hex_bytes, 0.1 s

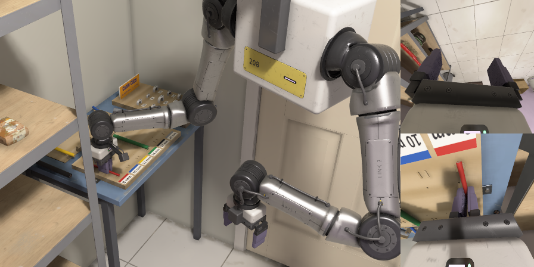R -301 1071 1339, 0 100 0, -48 0 -88, 7. L 132 971 960, 0 100 0, 66 0 -75, 94. Base. Camera 1903, 1 57 82, 100 -2 0

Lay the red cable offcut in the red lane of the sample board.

800800800800800800C4D800800800800800800000800800800
